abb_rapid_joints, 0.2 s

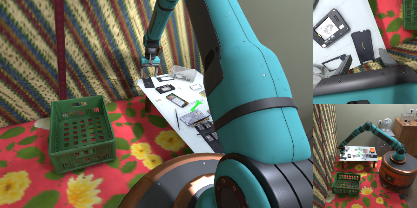R joints 17 59 81 0 41 -3, 941 -269 309, 0 0 -100, 25 97 0, 80. Camera 41 235 903, 66 -43 -62, -48 -87 10
MoveAbsJ [17.0,58.6,80.5,0.1,40.9,-2.7], vmax, fine, tool0;
g_MoveTo 80.0;

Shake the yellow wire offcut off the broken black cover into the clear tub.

MoveAbsJ [17.0,58.8,80.4,0.1,40.9,-2.7], vmax, fine, tool0;
